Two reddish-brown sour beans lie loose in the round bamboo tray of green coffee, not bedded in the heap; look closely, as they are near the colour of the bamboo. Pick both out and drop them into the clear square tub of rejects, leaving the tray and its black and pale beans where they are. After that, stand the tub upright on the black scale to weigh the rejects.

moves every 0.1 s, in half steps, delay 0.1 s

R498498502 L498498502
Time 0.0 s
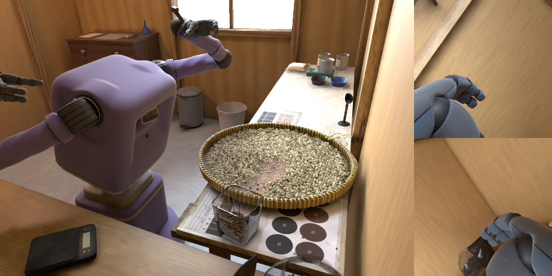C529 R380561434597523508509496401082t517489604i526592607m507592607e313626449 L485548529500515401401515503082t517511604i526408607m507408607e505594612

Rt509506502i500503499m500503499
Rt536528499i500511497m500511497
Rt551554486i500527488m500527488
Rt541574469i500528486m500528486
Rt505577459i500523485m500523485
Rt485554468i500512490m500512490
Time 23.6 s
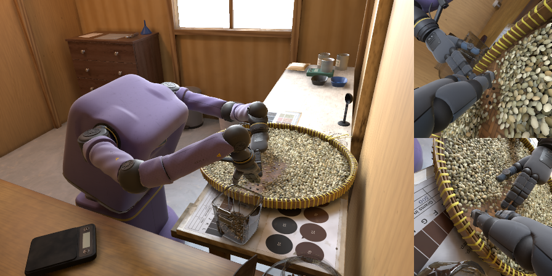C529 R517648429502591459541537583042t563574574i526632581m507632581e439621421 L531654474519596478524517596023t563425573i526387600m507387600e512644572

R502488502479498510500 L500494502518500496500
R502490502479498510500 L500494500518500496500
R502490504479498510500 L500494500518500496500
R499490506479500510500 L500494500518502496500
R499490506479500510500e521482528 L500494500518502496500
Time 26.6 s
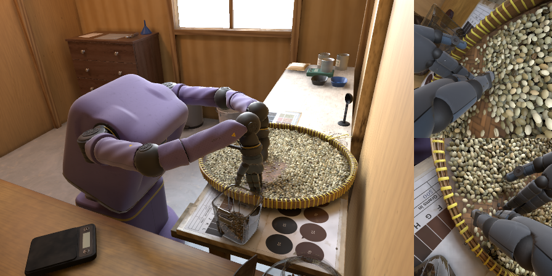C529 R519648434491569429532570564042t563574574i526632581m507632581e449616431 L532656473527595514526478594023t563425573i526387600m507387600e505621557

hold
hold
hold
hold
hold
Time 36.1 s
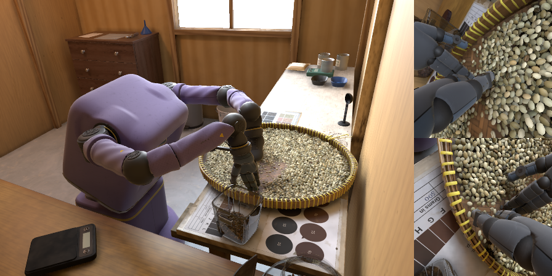C529 R515649435500568426541567562042t563574574i526632581m507632581e442617424 L530656474535593512524479595023t563425573i526386600m507386600e508621562

R498496502
hold
hold
hold
hold
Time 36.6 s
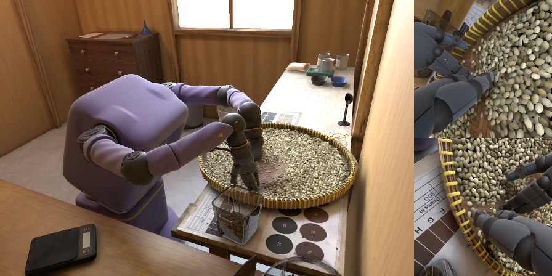C529 R515649435500568426542567561042t563574574i526632581m507632581e442617424 L529656474535593512524479595023t563425573i526386600m507386600e508621562

hold
R498498502
hold
hold
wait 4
R498498504 L498500502
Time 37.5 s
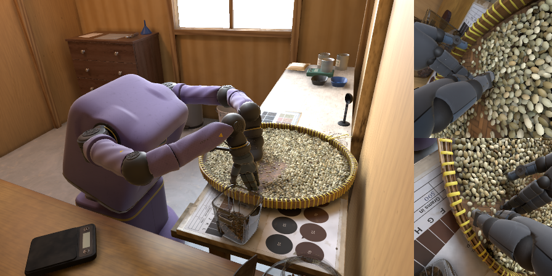C529 R515649435500568426542567561042t563574574i526632581m507632581e441617424 L529656474535593512524479595023t563425573i526386600m507386600e508621562

R497498506 L498500500
R499500506 L498500498i500501501
R499500506
R499498506 L498500500
Ri500500499 L498500500
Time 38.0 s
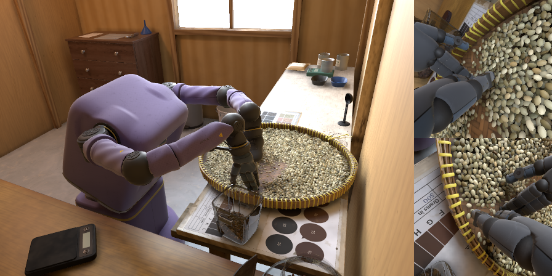C529 R515649436500568426542567561042t563574574i526632582m507632582e442617424 L529656474535593512524479595022t563425573i526387600m507387600e507621561

R500498504i500500499 L498500500
L498498500
R500496502 L498496502
R500494500500500500500 L498496502498500500500i500499499
R498494500502500498500 L500494504496498500500
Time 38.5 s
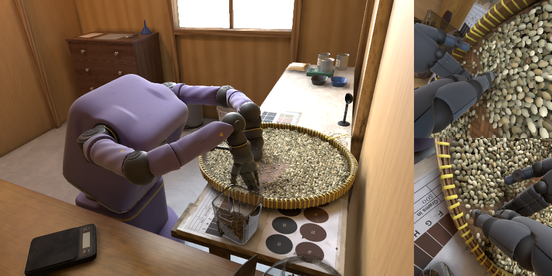C529 R515649436500568426542567562042t563574574i526632581m507632581e442617424 L529656473535593511524479595022t563425573i526388601m507388601e507621561

R496494498508500497500 L499494506494498501500e505500511
R494494495512500497500 L499494506488500503500
R497496494516500496500 L499496506484500504500
R497500494521500494500 L499500508479500506500
R495502491523500492500e480512482 L497500506477500508500
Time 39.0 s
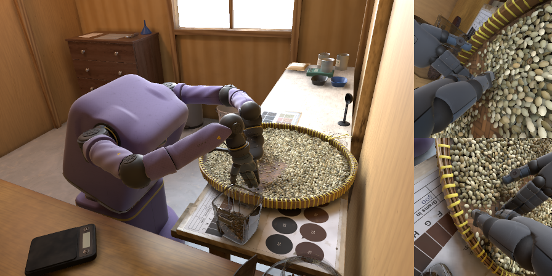C529 R515648435502576435544558569042t563574574i526632581m507632581e440618422 L529656474532595502524490597022t563425573i526387600m507387600e510622566

R495502491525500490500 L499500506475500510500
R495502493525500492500 L499500506473500510500
R497502494525500492500 L499500506475500508500
R497502494523500492500 L498500504477500508500
R496500496523500492500 L498498502477500506500
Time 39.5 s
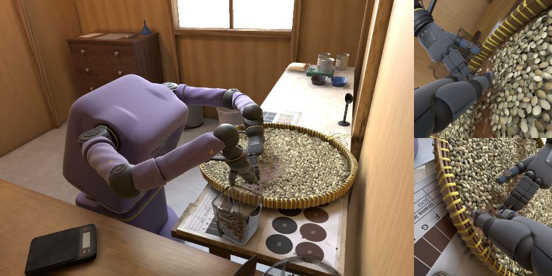C529 R514650433509588454547537580042t563574574i526632581m507632581e434622417 L529657474525595479524515596023t563425573i526387600m507387600e514631577

R498498498518500496500 L498498502482500504500
R498496500513500495500 L498496502486500505500
R498496500508500497500 L498494502490500503500
R498496500506500499500 L498494502494500501500
hold
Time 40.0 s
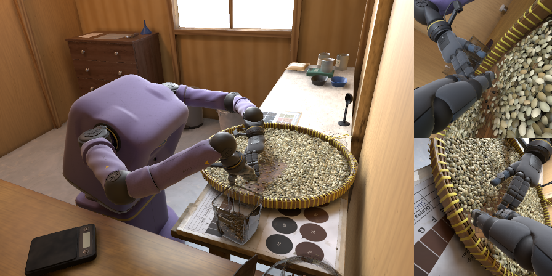C529 R514651432513593467548523584042t563574574i526632581m507632581e431626414 L529656474521592466523530593023t563425573i526387600m507387600e516637582

R498496502 L498496502
hold
hold
hold
hold
hold
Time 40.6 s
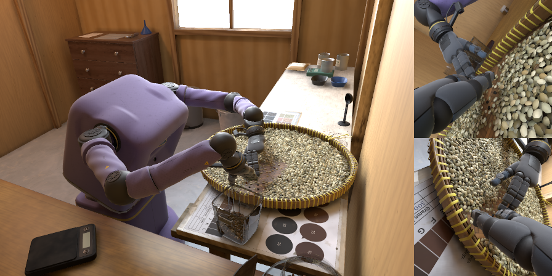C529 R514650432513594467548523585042t563574574i526632581m507632581e431626414 L529656474521591465523530593023t563425573i526387600m507387600e516637582

hold
hold
hold
hold
hold
hold
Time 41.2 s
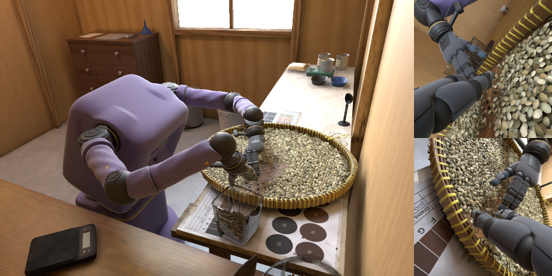C529 R514650432513594467548523585042t563574574i526632581m507632581e431626414 L529656474521591465523530593023t563425573i526387600m507387600e516637582

hold
hold
hold
hold
hold
hold
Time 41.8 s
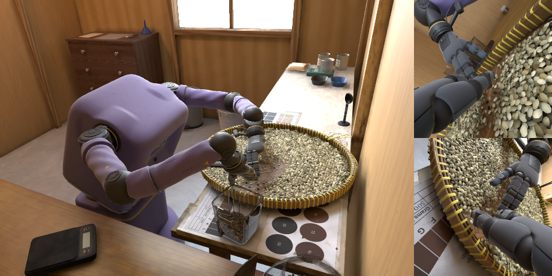C529 R514650432513594467548523585042t563574574i526632581m507632581e431626414 L529656474521591465523530593023t563425573i526387600m507387600e516637582

hold
hold
hold
hold
hold
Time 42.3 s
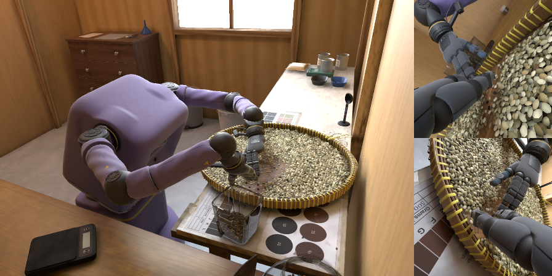C529 R514650432513594467548523585042t563574574i526632581m507632581e431626414 L529656474521591465523530593023t563425573i526387600m507387600e516637582

hold
hold
hold
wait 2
R500496504
L498498500
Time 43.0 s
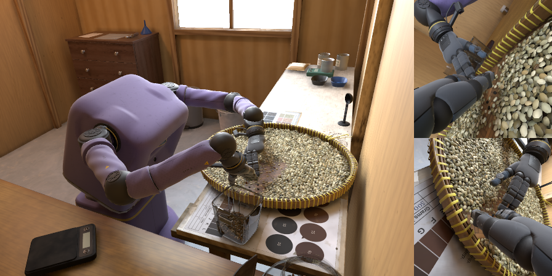C529 R514650432513594467548523585042t563574574i526632581m507632581e431626414 L529656474521591465523530593023t563425573i526387600m507387600e516637582

R500498504
R498498504 L496498500
L496496500
Ri500500501
R500496504
hold
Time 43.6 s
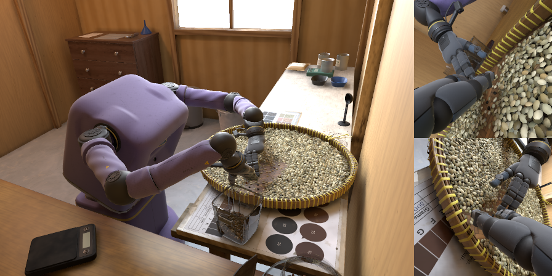C529 R514651432513594467548523585042t563574574i526632582m507632582e431626414 L529656473521591465523530593022t563425573i526388600m507388600e515637581

Ri500500499 Li500498499
hold
hold
hold
Ri500501498 Li500497498
hold
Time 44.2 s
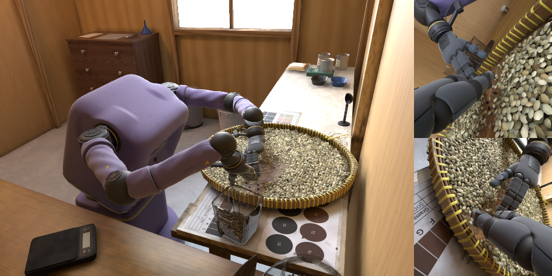C529 R514650433513594468548523585042t563574574i526632582m507632582e431626415 L529656473521591465523530593022t563425573i526388601m507388601e515637581

hold
Li500497497
hold
Ri500502497 Li500496497
hold
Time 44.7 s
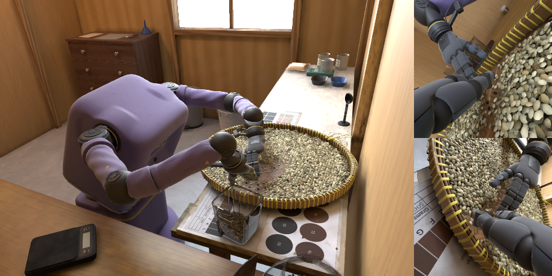C529 R514650433513594468548523585042t563574574i526632582m507632582e431626415 L529656473521591465523530593022t563425573i526388600m507388600e515637581

hold
hold
Li500496497
Ri500502497
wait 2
Li500495497
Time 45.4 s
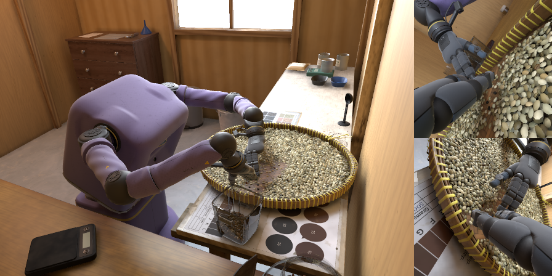C529 R514650432513594468548523585042t563574574i526632582m507632582e431626415 L529656473521591465523530593022t563425573i526387600m507387600e515637581

Ri500502496
hold
Li500495496
hold
hold
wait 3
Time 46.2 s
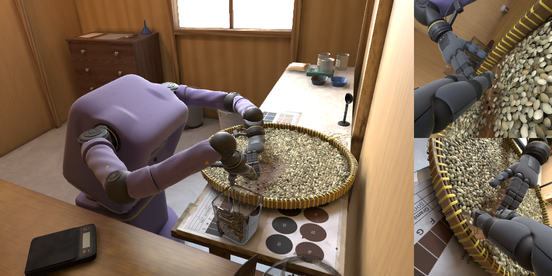C529 R514650432513594468548523585042t563574574i526632581m507632581e431626415 L529656473521591465523530593022t563425573i526387600m507387600e515637581

hold
Li500495496
hold
hold
hold
hold
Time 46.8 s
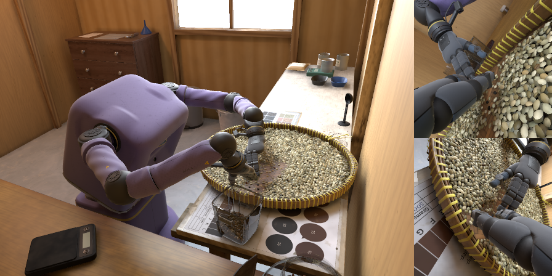C529 R514650432513594468548523585042t563574574i526632581m507632581e431626415 L529656473521591465523530593022t563425573i526387600m507387600e515637581

hold
Li500494496
hold
hold
hold
Ri500503496
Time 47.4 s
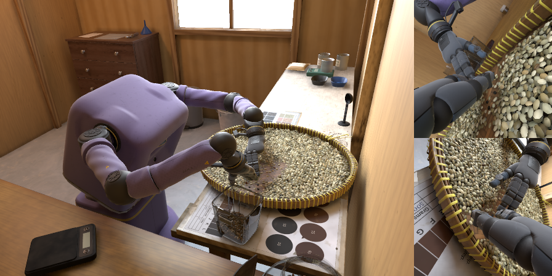C529 R514650432513594468548523585042t563574574i526632581m507632581e431626415 L529656473521592465523530593023t563425573i526387600m507387600e515637581

hold
hold
hold
hold
hold
hold
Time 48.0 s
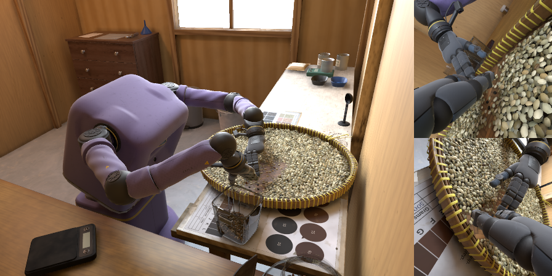C529 R514650432513594468548523585042t563574574i526632581m507632581e431626415 L529656473521591465523530593023t563425573i526387600m507387600e515637581

Li500495495
hold
hold
Ri500502497
hold
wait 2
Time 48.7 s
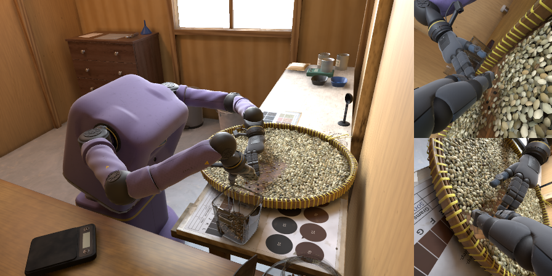C529 R514650432513594468548523585042t563574574i526632581m507632581e431626415 L529656473521591465523530593022t563425573i526387600m507387600e515637581

Li500494496
hold
hold
hold
Ri500502497
hold
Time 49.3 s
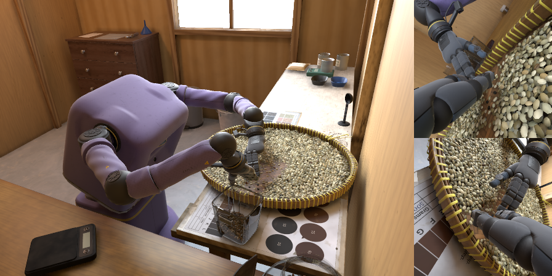C529 R514650432513594468548523585042t563574574i526632581m507632581e431626415 L529656473521592465523530593023t563425573i526387600m507387600e515637581

hold
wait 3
Li500495496
Ri500501496
hold
hold
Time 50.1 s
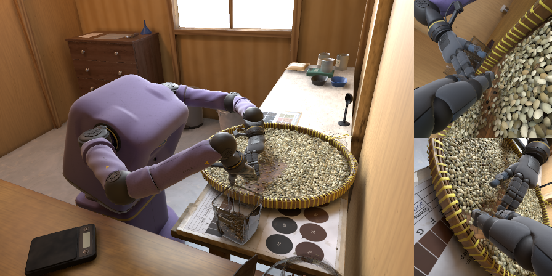C529 R514650432513594468548523585042t563574574i526632581m507632581e431626415 L529656473521591465523530593023t563425573i526387600m507387600e515637581

hold
hold
Ri500501497
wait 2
Ri500501498
hold
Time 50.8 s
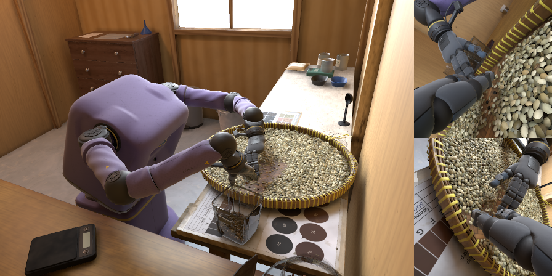C529 R514650432513594468548523585042t563574574i526632581m507632581e431626415 L529656473521592465523530593023t563425573i526387600m507387600e515637581

hold
Ri500502497
hold
hold
hold
hold
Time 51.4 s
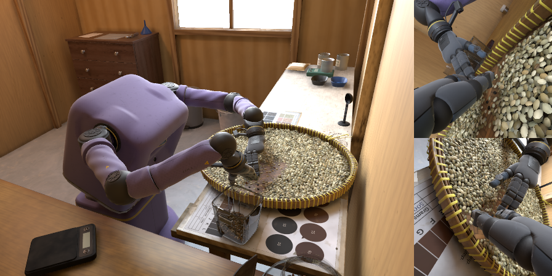C529 R514650432513594468548523585042t563574574i526632581m507632581e431626415 L529656473521592465523530593023t563425573i526387600m507387600e515637581

Li500494496
hold
hold
hold
hold
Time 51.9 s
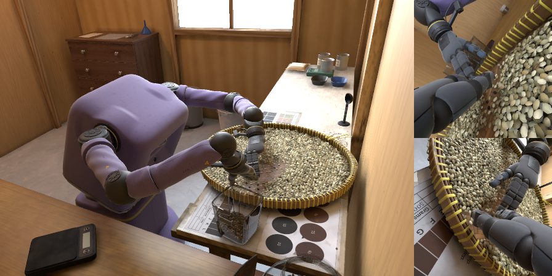C529 R514650432513594468548523585042t563574574i526632581m507632581e431626415 L529656473521592465523530593023t563425573i526387600m507387600e515637581

hold
hold
hold
hold
hold
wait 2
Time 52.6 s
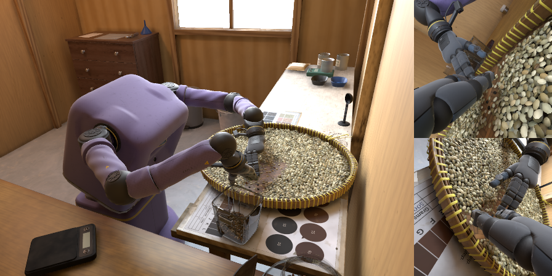C529 R514650432513594468548523585042t563574574i526632581m507632581e431626415 L529656473521592465523530593023t563425573i526387600m507387600e515637581

hold
hold
R498496502498500500500 L494494503502498500500e500492498
R498494500 L491492507504492498500i500495495e500484502
R498488496494502501500 L487490511506486497500e502480504
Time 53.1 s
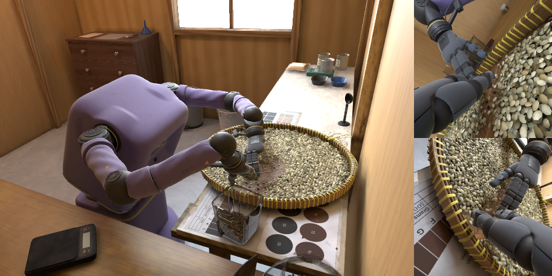C529 R514650432513594467548523585042t563574574i526633581m507633581e431626414 L529656474521592467521529593023t563425573i526386600m507386600e516636582

R497484492492502503500 L483488514510482497500i500496496
R495482487492500503500i500501500 L482488518514476495500i500500499
R495480486492500501500i500500501 L478484518516472496500i500502501
R495480486492502501500 L474486518518470498500i500502502
R497482488492502503500 L475486514518470498500
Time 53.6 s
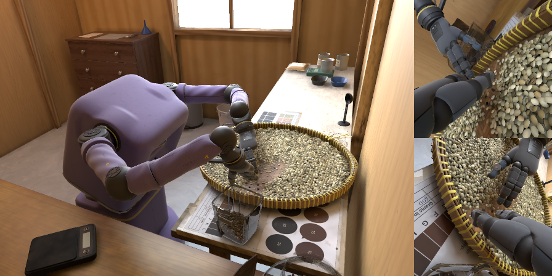C529 R514646429511591461548529582043t563574574i526633581m507633581e432623415 L524653478530594484501516599024t563425573i526385599m507385599e516628582

R497482490492500503500 L477486512516470498500
R497484492494500501500 L475486508514472497500
R497486494496500502500 L475488506514472499500
R498490496496500502500 L474490502514472501500e482470460
L472492499514470501500
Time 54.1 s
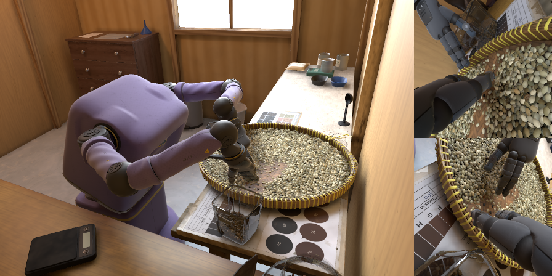C529 R513643426508589456548535580042t563574574i526633581m507633581e433620416 L518651481533594507473502596023t563425573i526387600m507387600e513619575

L470492497516468501500
R498498502 L470496495516466503500
L472496493514466505500
L474496494512468505500
L476496494512472505500
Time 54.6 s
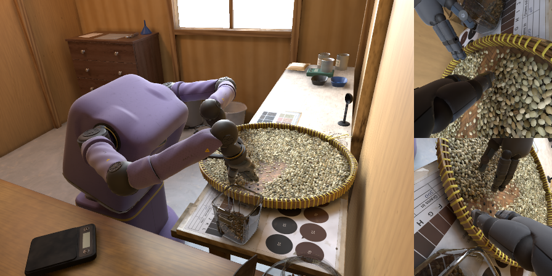C529 R513643425508589455548536580042t563574574i526633581m507633581e433620417 L510650480524593529445488583023t563425573i526387600m507387600e506612562

L480498494512474503500
L484498495508478503500
L488498497506486503500
L492496499504490502500
hold
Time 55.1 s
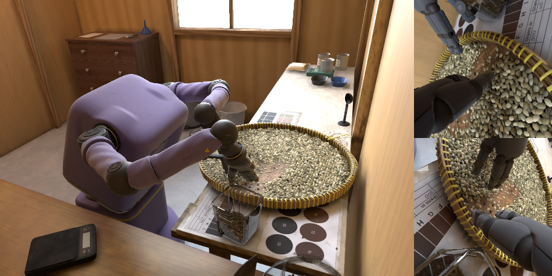C529 R513643425508589455548536580042t563574574i526633581m507633581e433620417 L505650478513590541430479569023t563425573i526387600m507387600e499611552

hold
hold
L500500502
L498504502
L498506502
L498508502
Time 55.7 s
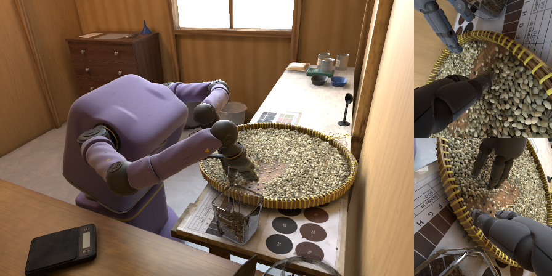C529 R513643425508589455548536580042t563574574i526633581m507633581e433620417 L505651478513590541429479567023t563425573i526387600m507387600e498612551

L500512504
L500512504
L498512502
L498510502
L498506502
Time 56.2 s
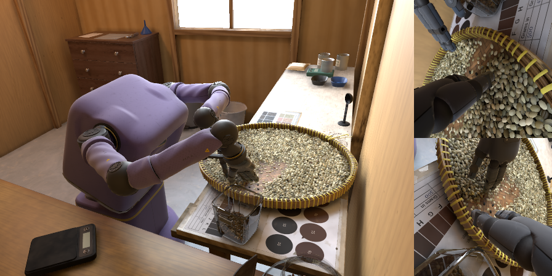C529 R513643425508589455548536580042t563574574i526633581m507633581e433620417 L505654478513590541429479567023t563425573i526387600m507387600e499614551

L500504504
hold
hold
hold
L500498502
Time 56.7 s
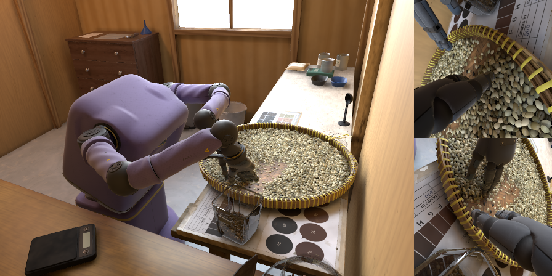C529 R513643425508589455548536580042t563574574i526633581m507633581e433620417 L505656478513590541429479568023t563425573i526386600m507387600e499614551

Le498496500
hold
hold
hold
hold
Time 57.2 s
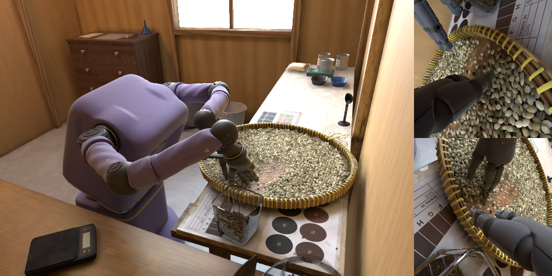C529 R513643425508589455548536580042t563574574i526633581m507633581e433620417 L505656478513590541429479568023t563425573i526387600m507387600e499613551

hold
hold
hold
hold
Li500501500
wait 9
Li500500499
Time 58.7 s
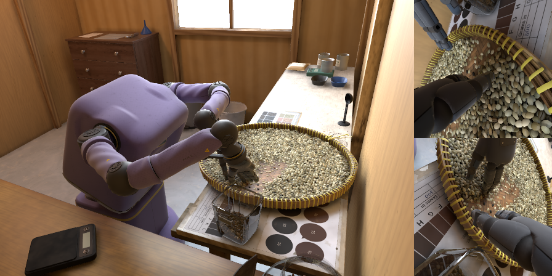C529 R513643425508589455548536580042t563574574i526633581m507633581e433620417 L505656478513590541429479568022t563425573i526387600m507387600e499613551

hold
hold
hold
Li500500501
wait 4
Li500500499
hold
hold
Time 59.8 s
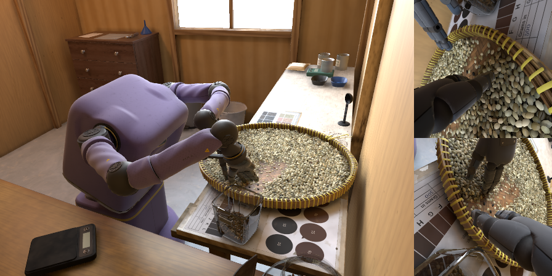C529 R513643425508589455548536580042t563574574i526633581m507633581e433620417 L505656478513590541429479568023t563425573i526387600m507387600e499613551

hold
hold
hold
Li500500501
hold
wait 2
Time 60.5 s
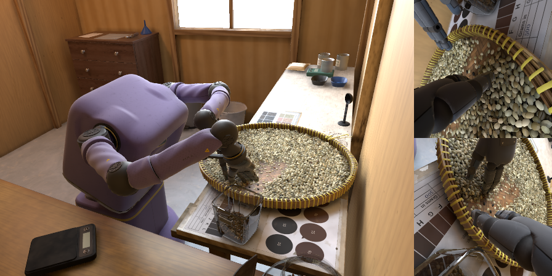C529 R513643425508589455548536580042t563574574i526633581m507633581e433620417 L505656478513590541429479568023t563425573i526386600m507386600e499613551

Li500501500
hold
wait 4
Li500500499
hold
hold
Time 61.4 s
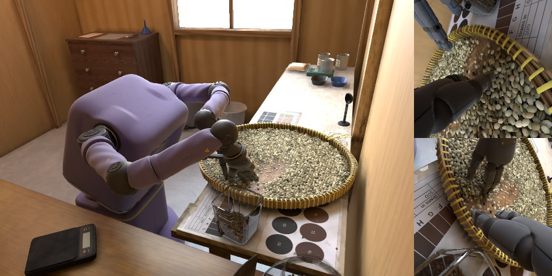C529 R513643425508589455548536580042t563574574i526633581m507633581e433620417 L505656478513590541429479568023t563425573i526387600m507387600e499613551

Li500499500
Li500500501
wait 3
Li500500499
hold
hold
L500500502
L500502500
L500500498i500500501
